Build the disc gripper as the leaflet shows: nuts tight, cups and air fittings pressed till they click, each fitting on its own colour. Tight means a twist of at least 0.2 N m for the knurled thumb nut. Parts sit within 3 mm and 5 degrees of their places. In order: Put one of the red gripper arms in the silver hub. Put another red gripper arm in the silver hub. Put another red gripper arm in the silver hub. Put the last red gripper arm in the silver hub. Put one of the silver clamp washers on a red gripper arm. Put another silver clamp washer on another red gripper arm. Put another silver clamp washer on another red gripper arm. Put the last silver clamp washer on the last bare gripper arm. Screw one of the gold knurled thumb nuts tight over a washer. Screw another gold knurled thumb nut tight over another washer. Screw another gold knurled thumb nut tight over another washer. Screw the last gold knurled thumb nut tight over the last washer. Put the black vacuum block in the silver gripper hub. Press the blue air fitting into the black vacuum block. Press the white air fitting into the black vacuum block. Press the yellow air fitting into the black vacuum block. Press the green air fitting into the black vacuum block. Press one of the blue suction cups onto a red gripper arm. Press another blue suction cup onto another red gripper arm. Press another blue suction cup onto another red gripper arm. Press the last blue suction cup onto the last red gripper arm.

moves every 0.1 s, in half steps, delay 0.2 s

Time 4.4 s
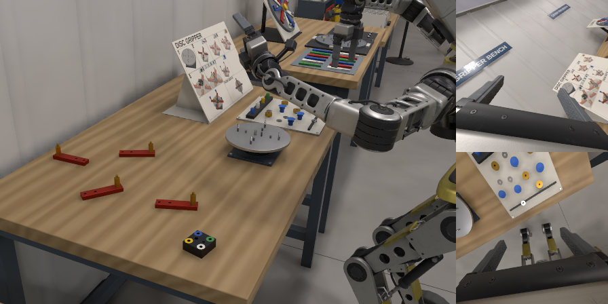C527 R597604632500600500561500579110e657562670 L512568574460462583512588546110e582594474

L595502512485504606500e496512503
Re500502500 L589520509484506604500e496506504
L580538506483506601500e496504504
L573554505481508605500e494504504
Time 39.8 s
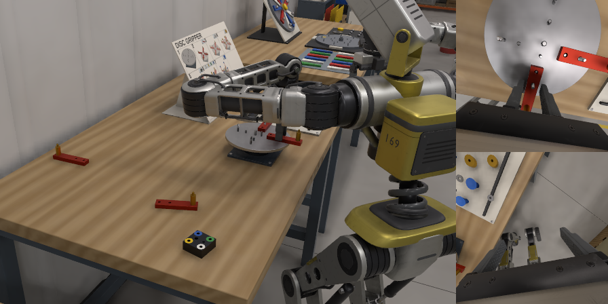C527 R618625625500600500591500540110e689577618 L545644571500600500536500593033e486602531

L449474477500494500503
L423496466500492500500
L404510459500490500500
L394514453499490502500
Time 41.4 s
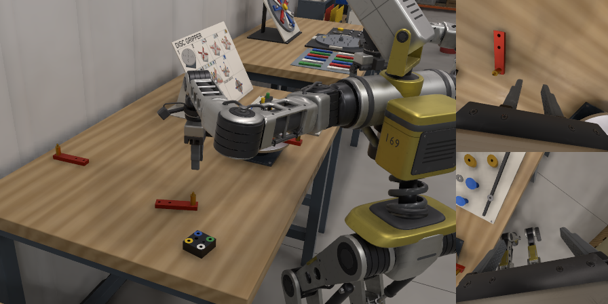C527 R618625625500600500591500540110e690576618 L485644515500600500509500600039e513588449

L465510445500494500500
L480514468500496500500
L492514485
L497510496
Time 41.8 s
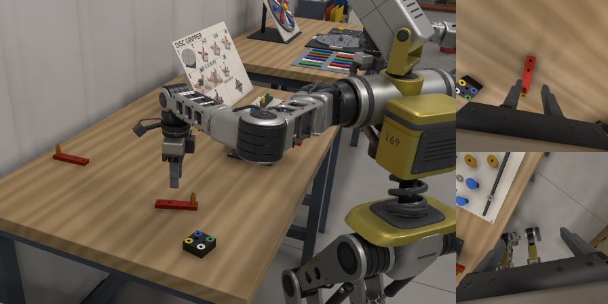C527 R618625625500600500591500540110e690576618 L475647498500600500502500600039e521587443

hold
hold
hold
hold
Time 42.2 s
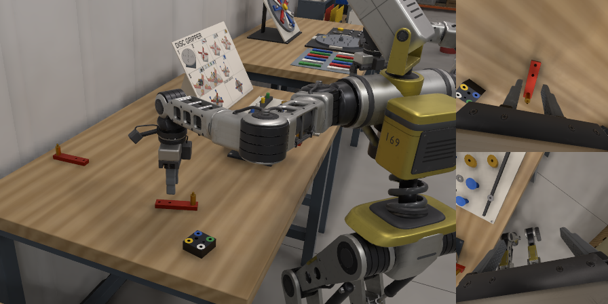C527 R618625625500600500591500540110e690576618 L474649496500600500502500600039e522587443

L497512501
L497526501
L497544501e495510502
L498554499e491516504
L500546500
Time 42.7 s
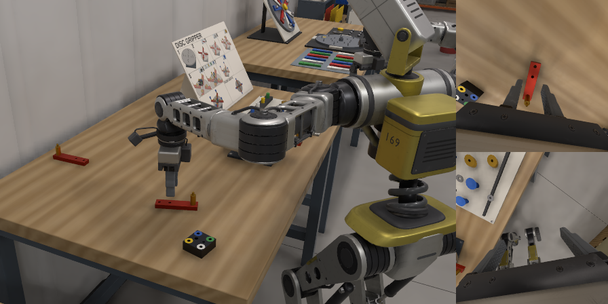C527 R618625625500600500591500540110e690576618 L473652496500600500502500600039e521587443

L500532500499500502491
L500516500
L500504500500500500500
hold
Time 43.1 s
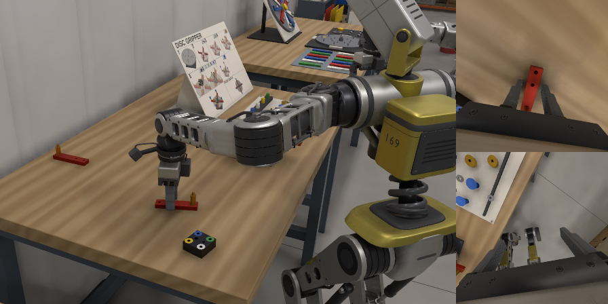C527 R618625625500600500591500540110e690576618 L473661496500600500502500600031e520589444

L500500500500500500470
L500500500
hold
hold
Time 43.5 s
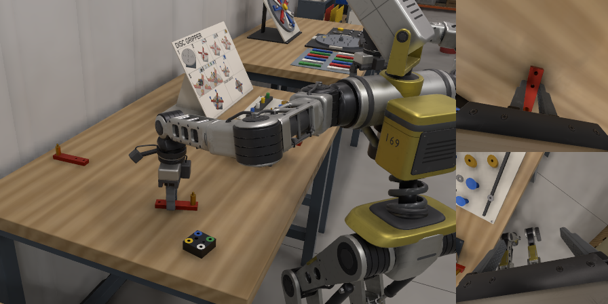C527 R618625625500600500591500540110e690576618 L473662496500600500502500600023e520589444

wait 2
L500488500
L501474503500498500500
L504458511500490500500
L510448521500480500500
L517456538500466500500e487500509
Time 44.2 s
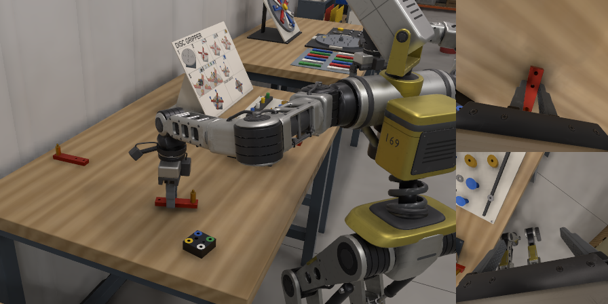C527 R618625625500600500591500540110e690576618 L473659496499600500501500600024e520588444

L525472553500452500500e478502513
L529480566500440500500e467500521
L534482575501432498500e460502527
L535484578501430498500e453504537
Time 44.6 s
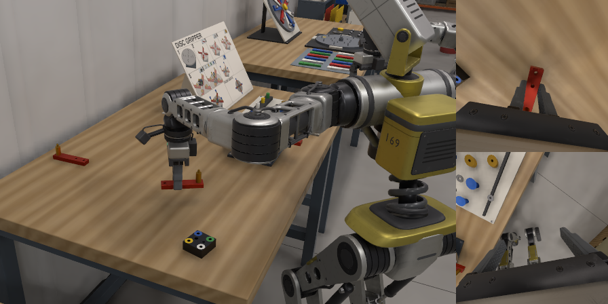C527 R618625625500600500591500540110e690576618 L477650504499600500477500597024e518588445

L533486577500428500500e449510539
L534484575500428500500
L535484578502430501500
L536486576502430501500
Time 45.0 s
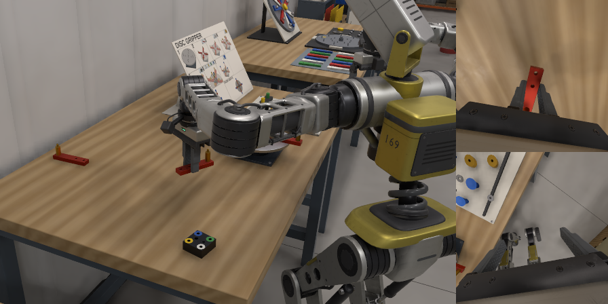C527 R618625625500600500591500540110e689577618 L484647521500600499432501573024e507589453

L534484575500428500500
L534484575501428498500
L533484577503428499500
L535484578502428501500
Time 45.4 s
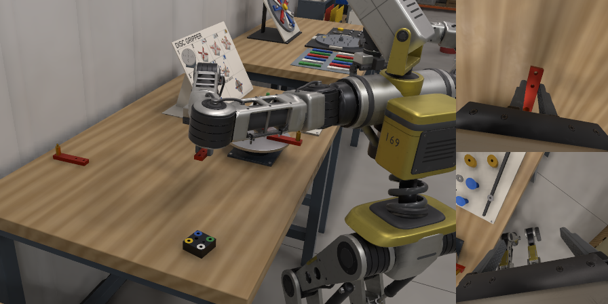C527 R618625625500600500591500540110e690576618 L491643537500600499404500529024e496591465

L535484578500430500500
L534484575500430500500
L534484575500428500500
L533486577500428500500
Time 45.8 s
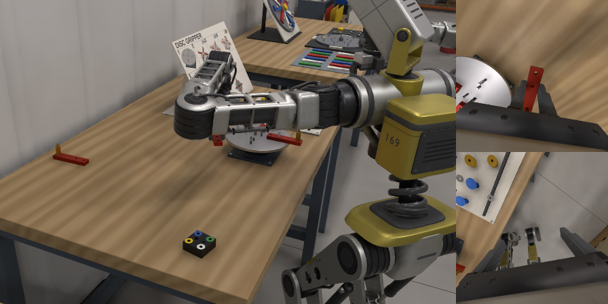C527 R618625625500600500591500540110e690576618 L499640554500600500403500476024e487595484

L533486577502430501500
L534488575502432501500
L533492568500436500500e502500581
L524498555500448500500
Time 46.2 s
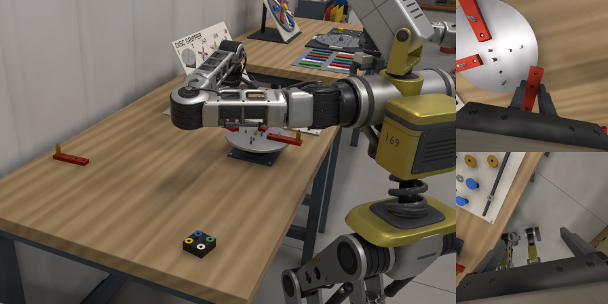C527 R618625625500600500591500540110e690576618 L506637571500600500428500431024e483598504

L516504539502462501500
L511514523502478501500
L506520510500490500500
L501514503
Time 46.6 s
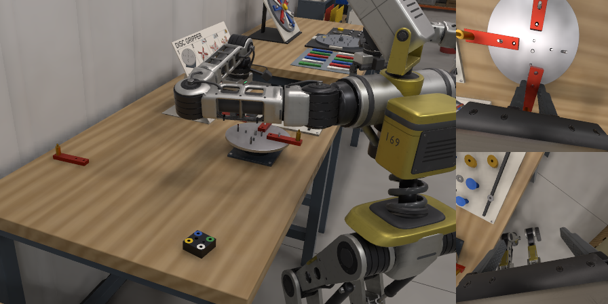C527 R618625625500600500591500540110e690576618 L511636583500600500460500408024e483599519

hold
hold
hold
hold
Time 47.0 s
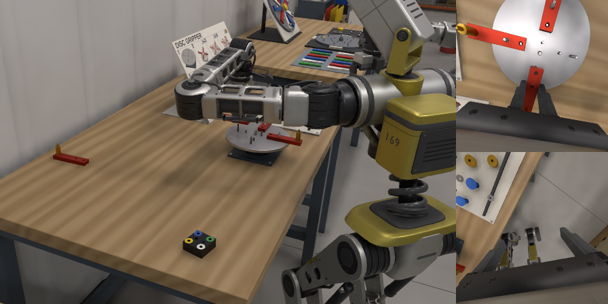C527 R618625625500600500591500540110e690576618 L512639584500600500464500407024e484600520

L501502498
L501506498501500498500
L501508498
L501510498
L500510500
L500510500
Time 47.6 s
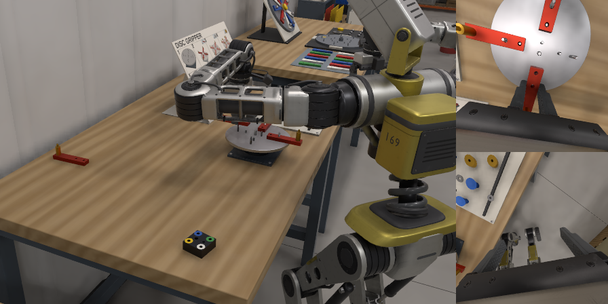C527 R618625625500600500591500540110e690576618 L512640584501600500464500407024e484600519

L500510500
L500510500
L500510500
L500510500
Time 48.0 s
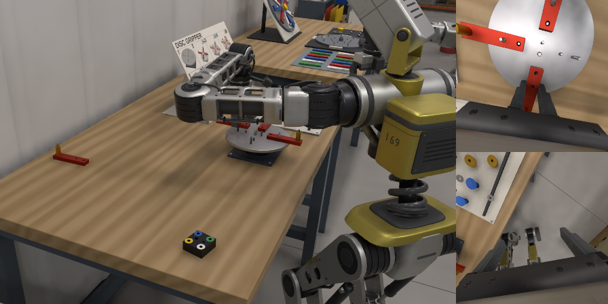C527 R618625625500600500591500540110e690576618 L512643584501600500464500407024e484601518

L500510500
L500510500
L500510500
L500510500
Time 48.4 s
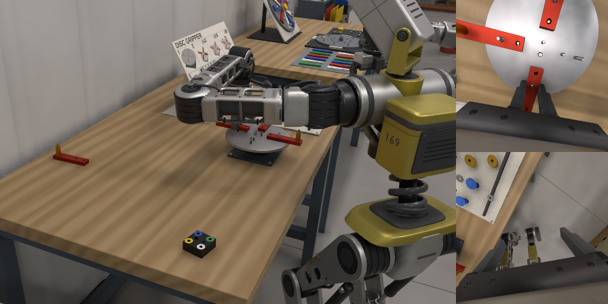C527 R618625625500600500591500540110e690576618 L512645584501600500464501407024e484602518

L500508500
hold
hold
L500502500500500500510
